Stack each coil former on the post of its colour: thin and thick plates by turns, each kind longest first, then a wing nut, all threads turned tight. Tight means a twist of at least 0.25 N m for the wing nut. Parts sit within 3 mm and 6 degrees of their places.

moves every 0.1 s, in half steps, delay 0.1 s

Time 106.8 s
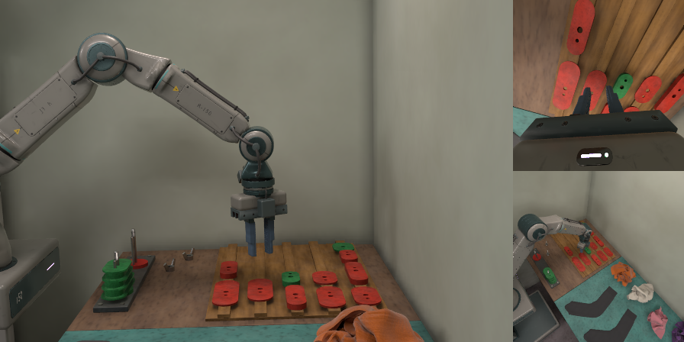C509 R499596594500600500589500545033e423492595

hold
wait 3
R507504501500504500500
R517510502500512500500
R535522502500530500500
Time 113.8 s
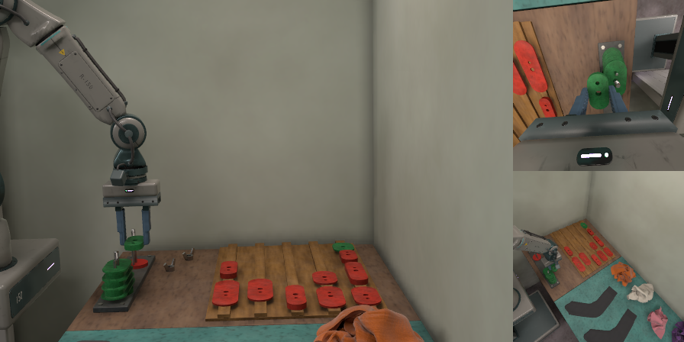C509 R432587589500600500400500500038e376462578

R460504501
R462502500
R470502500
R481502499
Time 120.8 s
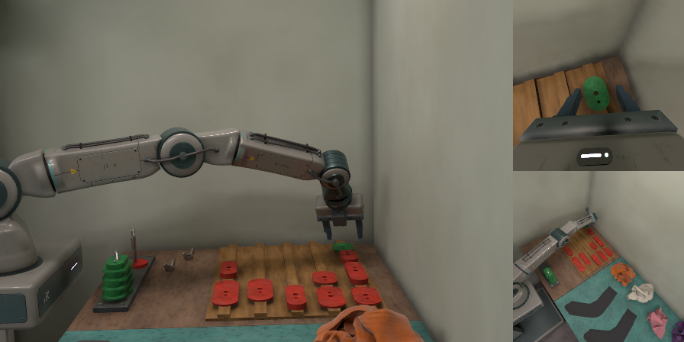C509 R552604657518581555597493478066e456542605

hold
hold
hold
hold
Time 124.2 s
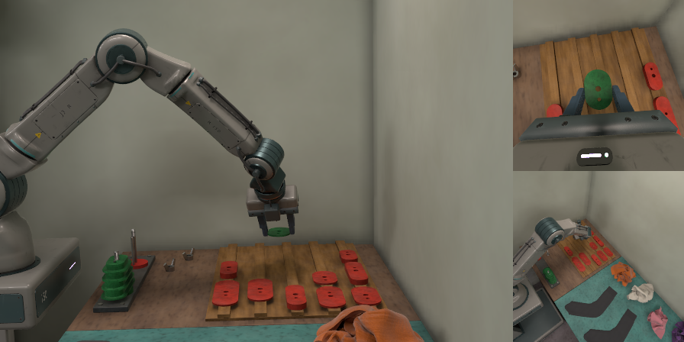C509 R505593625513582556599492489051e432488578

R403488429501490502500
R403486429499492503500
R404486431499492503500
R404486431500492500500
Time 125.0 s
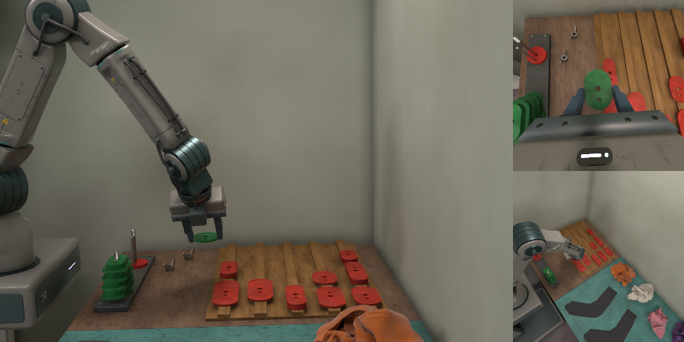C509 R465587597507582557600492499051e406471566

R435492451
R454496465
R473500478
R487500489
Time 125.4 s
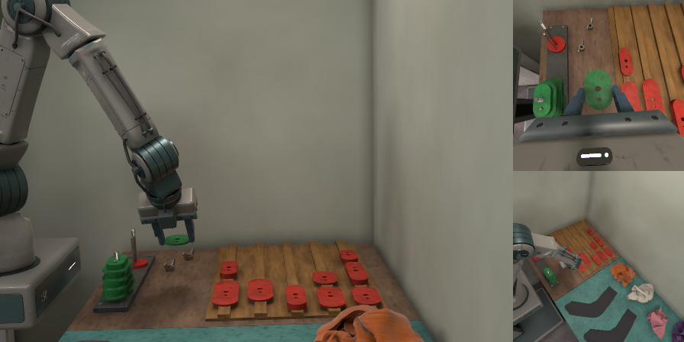C509 R454586589507582558600492499051e399468565

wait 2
R500500500
hold
B493500500
B481500500
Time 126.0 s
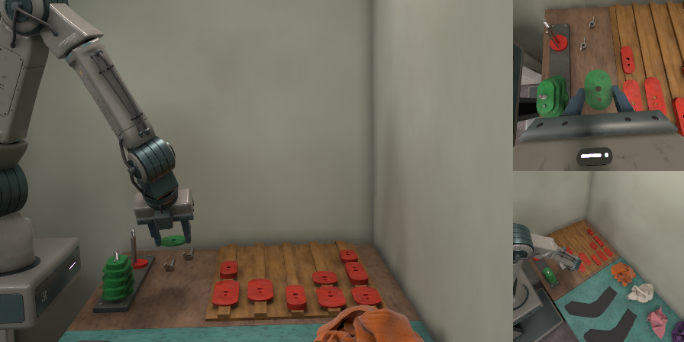C509 R454586589506582558600493499051e398468565

B471500500
B472500500
B484500500
hold
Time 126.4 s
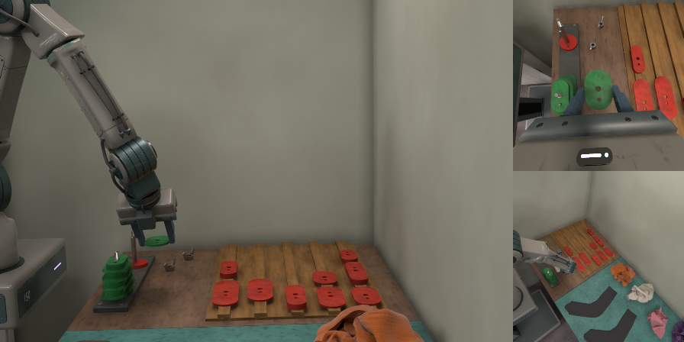C509 R443586589507582558600492499051e388468565

hold
hold
hold
hold
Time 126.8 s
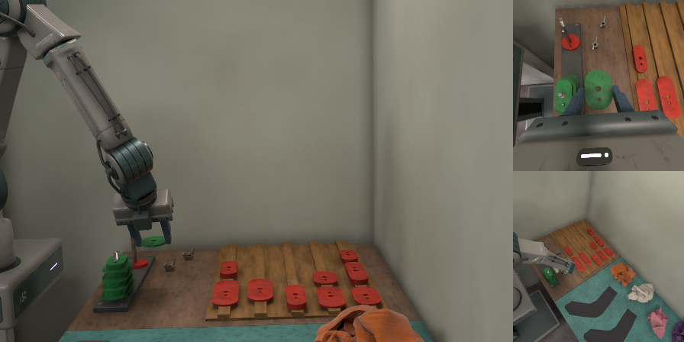C509 R443586589506582558600493499051e389468565

hold
hold
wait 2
R493500499
R486500499
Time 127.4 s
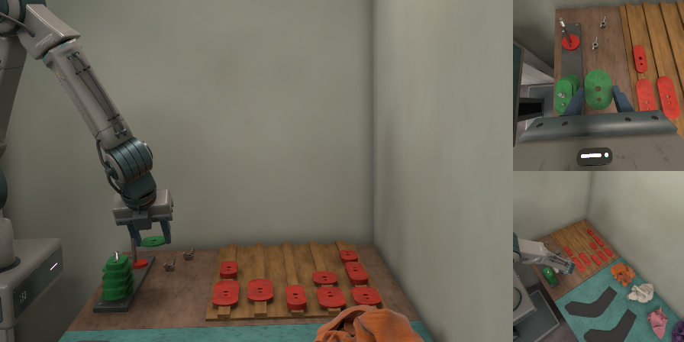C509 R443586589506582558600493499051e389468565

R471502497
R458502498
R446504497
R440504498
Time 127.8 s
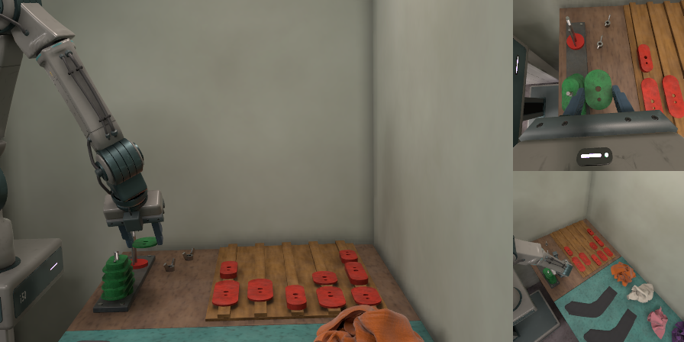C509 R436587588507581558600493499051e384466566

R444504498
R451502497
R465502498
R477502499
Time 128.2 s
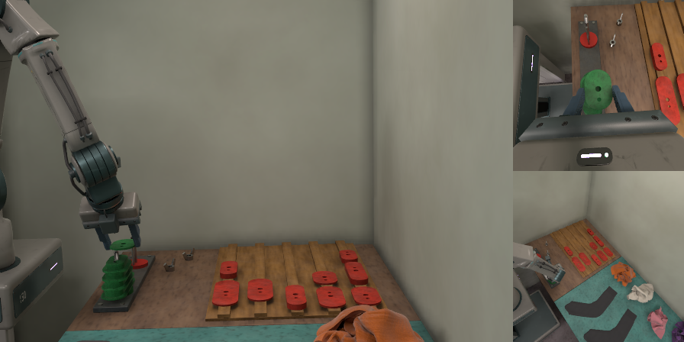C509 R425587588507581558600493499051e379464568

R490504498
R497508499
R500510500
R500512500
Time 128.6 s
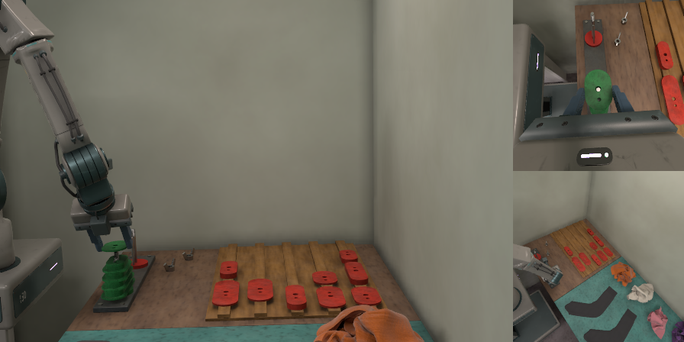C509 R424589588506582558600493499051e380464567

R500510500
R500508500
R500506500
hold
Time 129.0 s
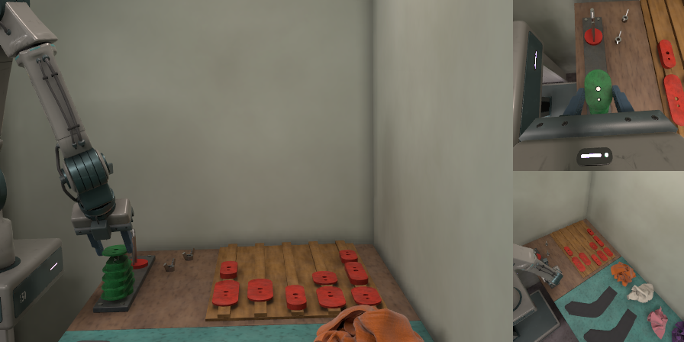C509 R423591588506581558600493499051e381465566

hold
hold
R500506500
R500514500
R500518500
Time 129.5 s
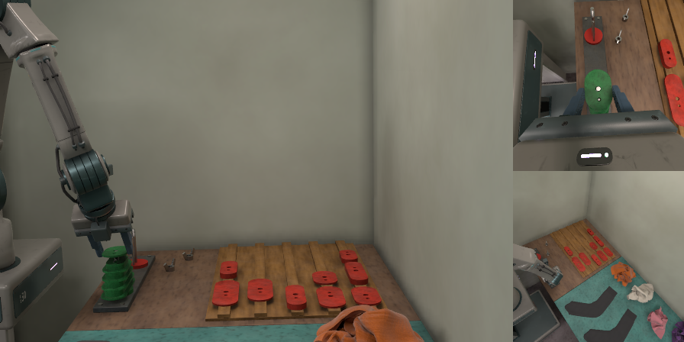C509 R423592588506582558600493499051e383465565

R500516500
hold
hold
hold
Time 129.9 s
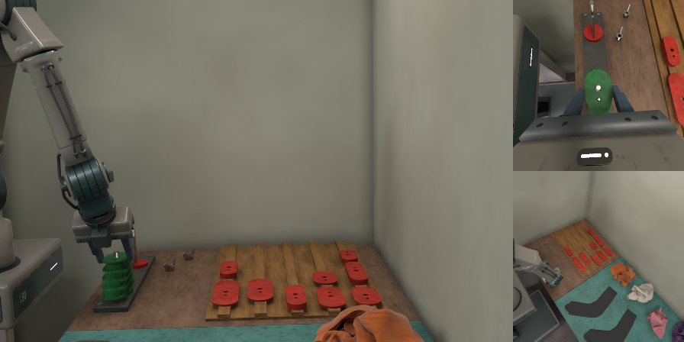C509 R424594588506581558600493499051e385466564

R500500500500500500510
hold
hold
hold
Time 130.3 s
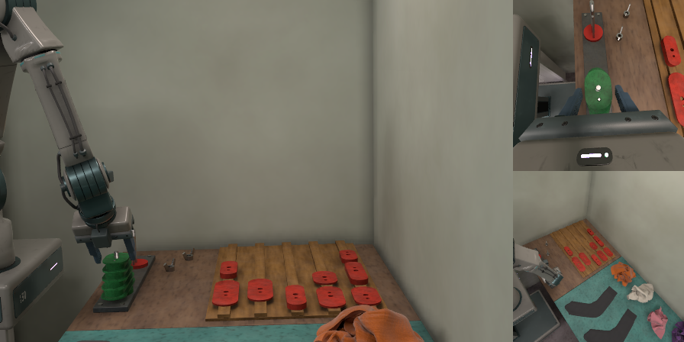C509 R424594588506582558600493499061e385466564

R500494500
R500484500
R501468502
R504448507
R509446525497488499500
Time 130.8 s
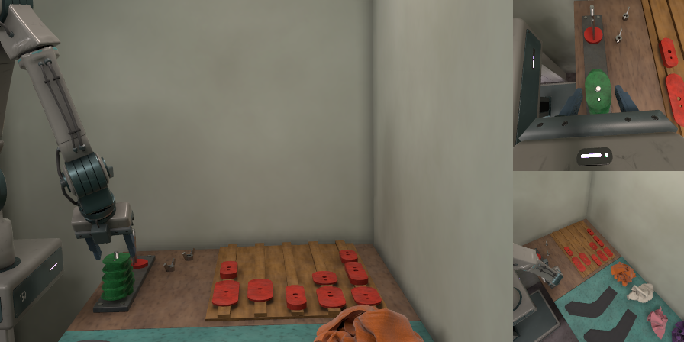C509 R424590588506582558600493499061e379464568

R515464549493466499500
R518488559487442500500
R516504551483420498500
R509510538481408494475
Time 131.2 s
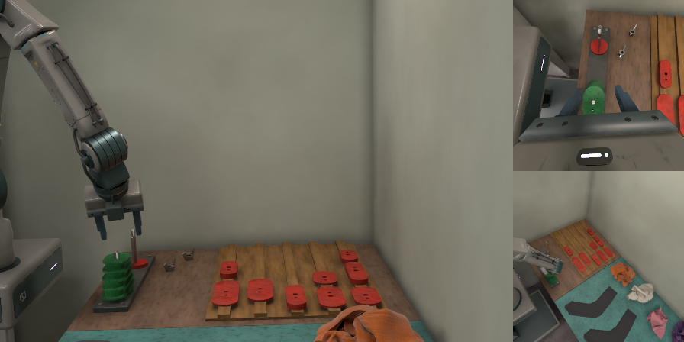C509 R427583597490586551596494529061e381464574

R509514529481404490500
R510516527484404486500
R512518523486404482500
R514518522490404481500
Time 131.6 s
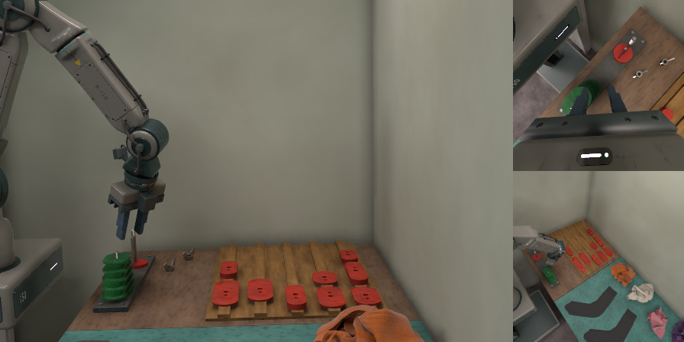C509 R429586604471592525554495584036e390467578

R514518522493404479500
R515518524495404478500
R517520523499404478500e512504514
R519520526504404478500e511504508
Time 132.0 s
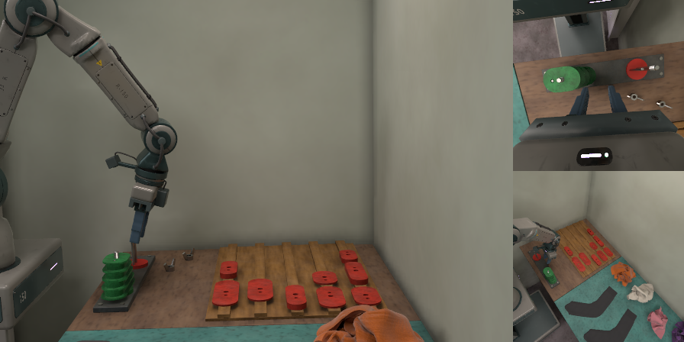C509 R432590608477597500487497599036e394468582

R520522528507406478500e508504507
R521524534510406481500
R522526541514406484500
R526532549513420486500
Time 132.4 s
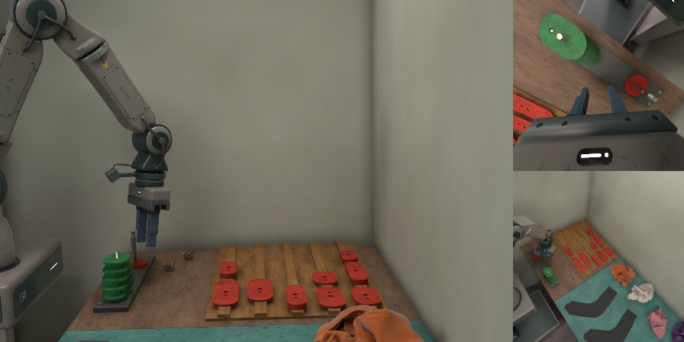C509 R437595615493600495426499568036e397470583

R528540560510446490500
R528546569506472494500
R528544565502490499500
R522534550
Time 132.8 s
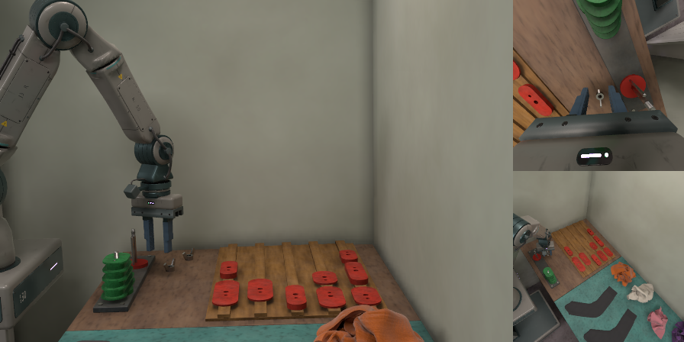C509 R443604628500600500408500538036e408477588

R515524533
R508512519
R502504508
hold
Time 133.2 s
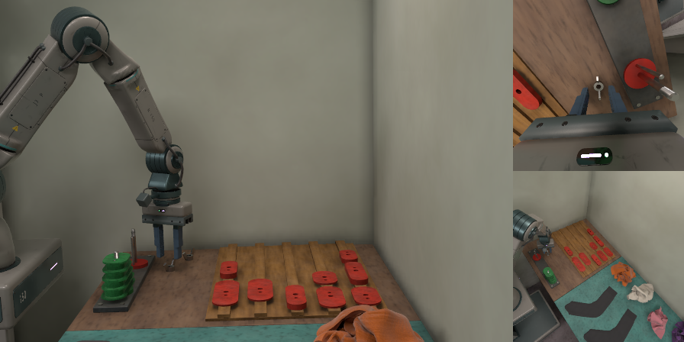C509 R445608634500600500408500538036e413480592

hold
hold
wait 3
R500506500500498500500
R499514498
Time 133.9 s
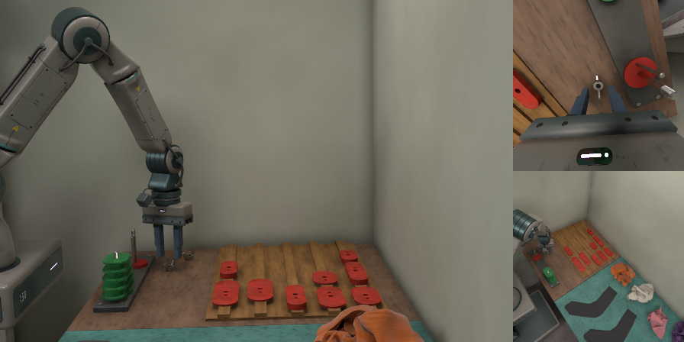C509 R445608634500600500407500538036e413480592

R499524498500498500500
R501530497500498500500
R500528500
R500520500
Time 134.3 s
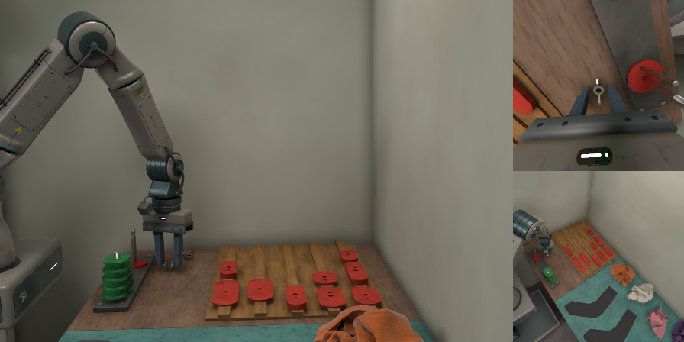C509 R445614634500600500407500537036e416483594

hold
R500502500500500500474
hold
hold
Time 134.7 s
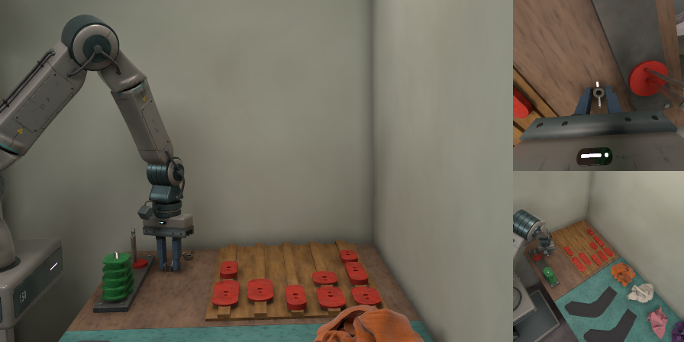C509 R446615634500600500407500537020e417484594

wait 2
R499490498
R499476498500498500500
R500454500502490499500
R500434500502478499500
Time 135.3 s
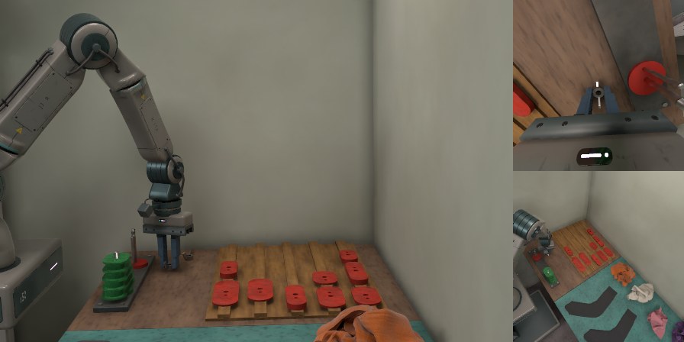C509 R445612634500600500407500535020e414481592

R498418496500454500500
R493412490500432500500
R485416476500414500500
R474428460500404500500
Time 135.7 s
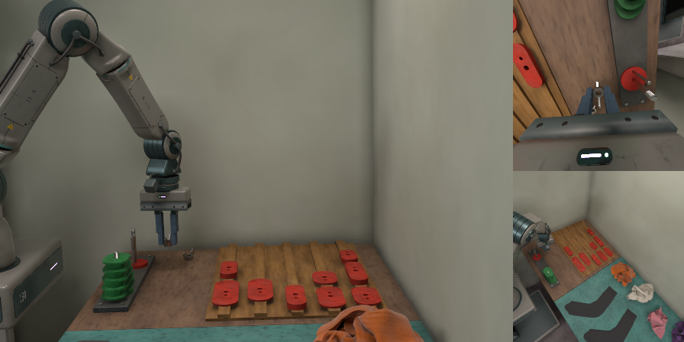C509 R444595632501600500400501499020e404473582

R463454443500400500500e448474432
R454478431500398500500e451482433
R452494423500398500500e453486437
R450500423500400500500e450488440
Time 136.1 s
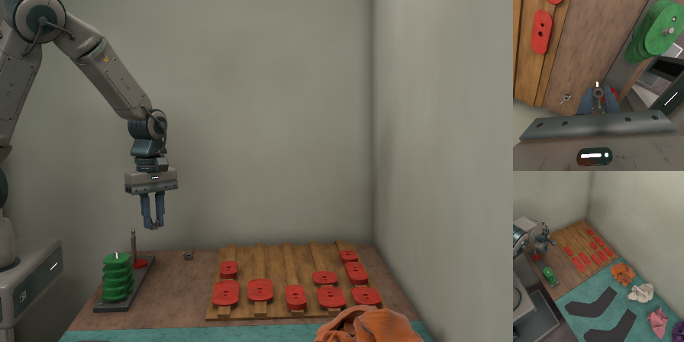C509 R436587620501600500426501433020e392469569

R450504423500406500500e448490441
R451504422500418500500
R454502427500440500500
R459500436500464500500
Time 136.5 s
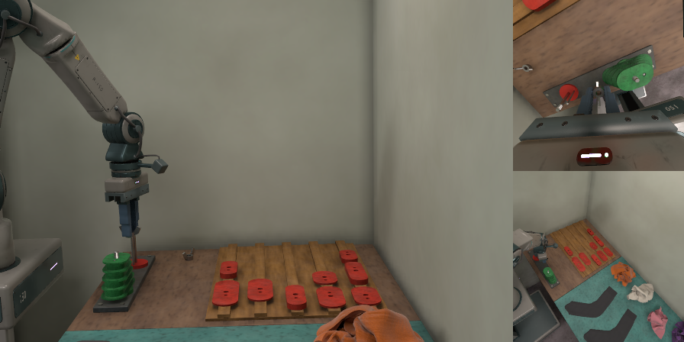C509 R426587604501600500480500402020e381467557

R470500452500482500500
R482500471
R492500486
hold
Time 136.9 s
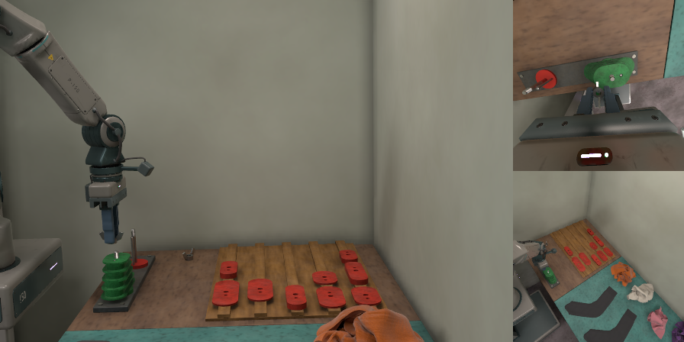C509 R420587596501600500491500400020e374467552

hold
hold
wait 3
R504502495
R508502489
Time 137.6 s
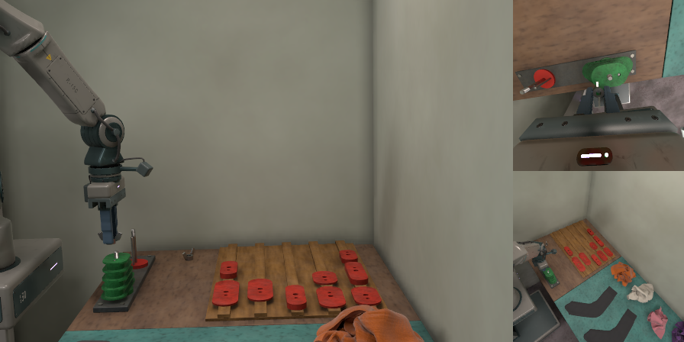C509 R420587595501600500491500400020e374467552

R516504478
R518504470
R517504473
R511502483
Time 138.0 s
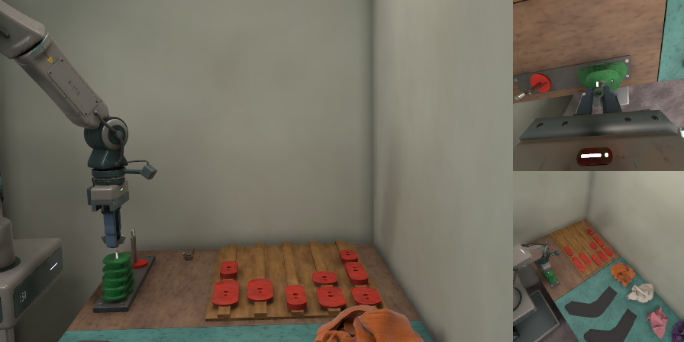C509 R423588590500600500491500400020e375468549

R505504493
R503508496
R500510500
R500512500
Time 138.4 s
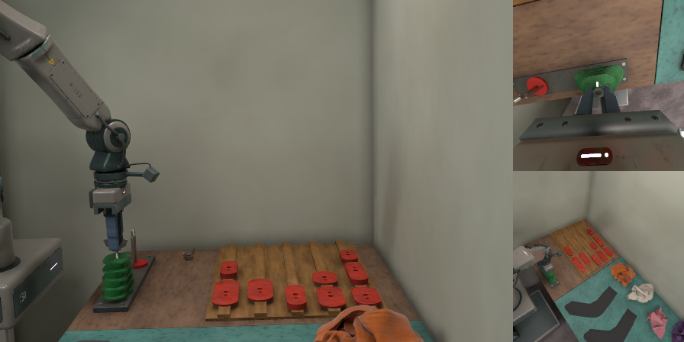C509 R424590589501600500491500400020e377469548

R500512500
R500512500
hold
hold
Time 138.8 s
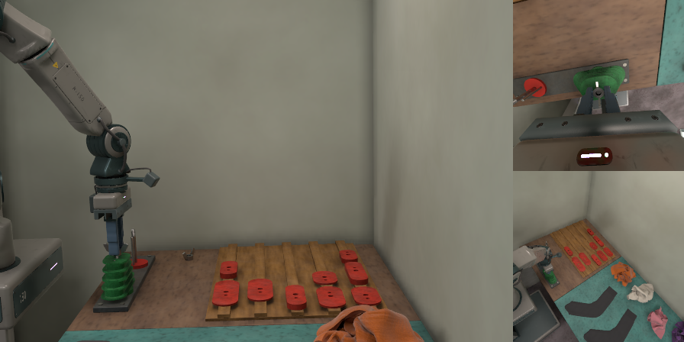C509 R424592589501600500491500400020e379469549

hold
R501500502501548502500
R501500502501596502500
R501500502498620501500
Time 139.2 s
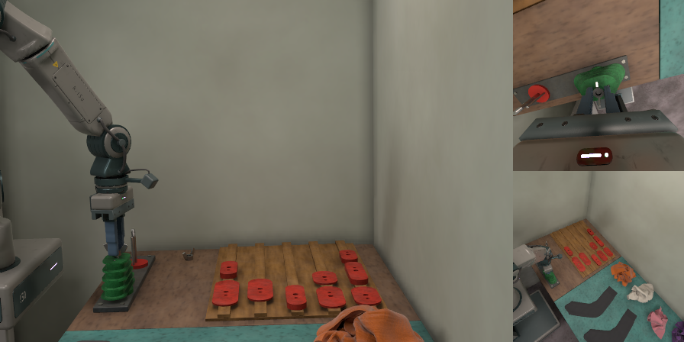C509 R424592589500600501460500408020e378467554

R501500502498620501500
R501500502498620501500
R501500502500620500500
R503500501500620500500
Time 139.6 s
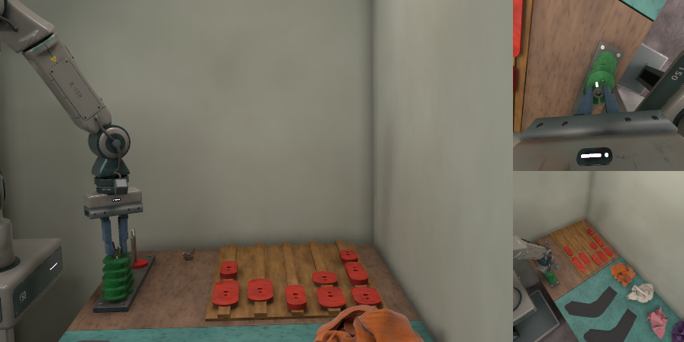C509 R424592589500600500404500471020e376463567

R503502501500614500540
R503500501500574500540
R500500500500532500522
hold
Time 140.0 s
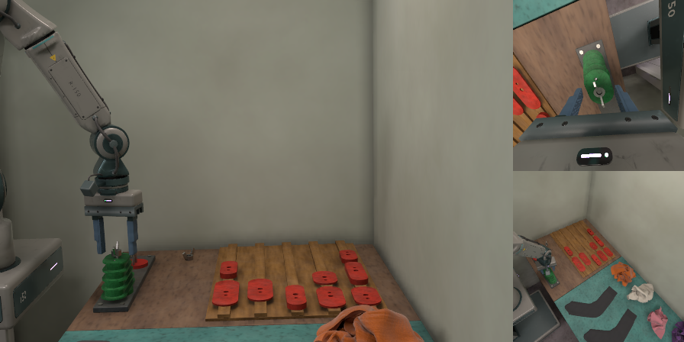C509 R424592589501600500403500526062e375462572

hold
hold
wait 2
R515490510501498502500
R529482521501496502500
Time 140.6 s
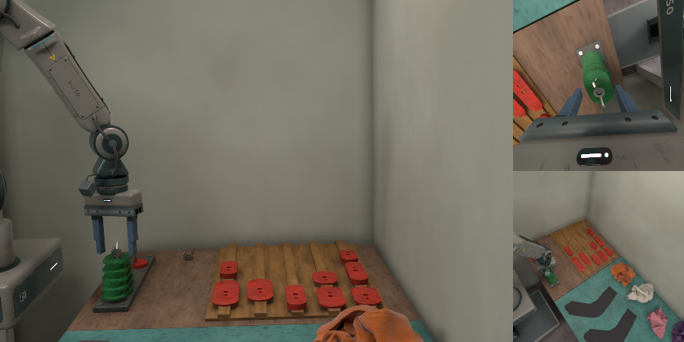C509 R424592589500600500403500526062e375462571

R543486525500494500500
R552496522500492500500
R557500501500490500500
R552502479500490500500
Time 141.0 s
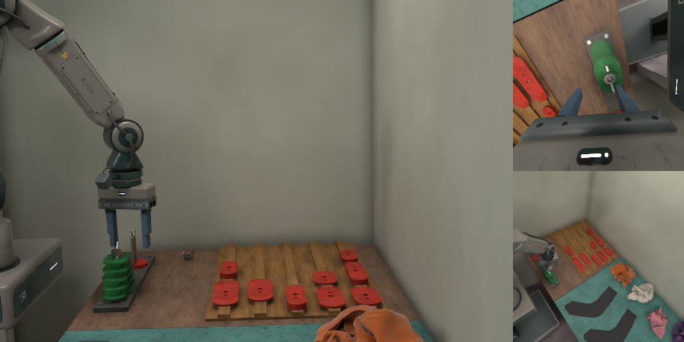C509 R433589593500600500402500521063e383465568

R534500457499492498500
R512500446499492498500
R484500449499490498500
R461500462500490500500
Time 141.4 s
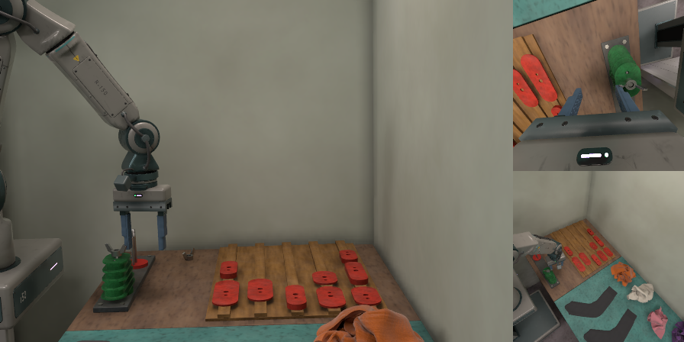C509 R439590585500600500401500515062e383466563

R445500486500490500500
R442500510500490500500e459484524
R454500536498490501500e473490526
R472500554498490501500
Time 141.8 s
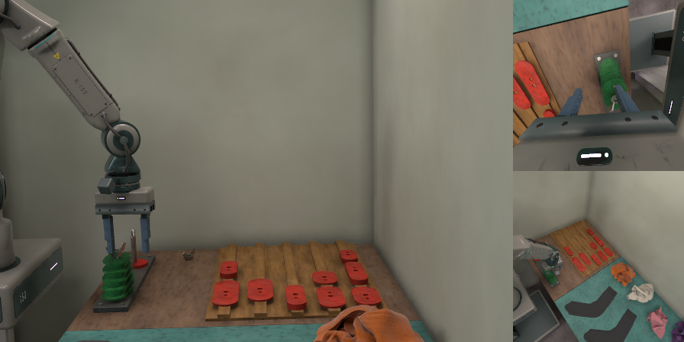C509 R429590583501600500400501508062e375463568

R501500561500490500500
R526502557501492502500
R547502534501492502500
R558502510501490502500
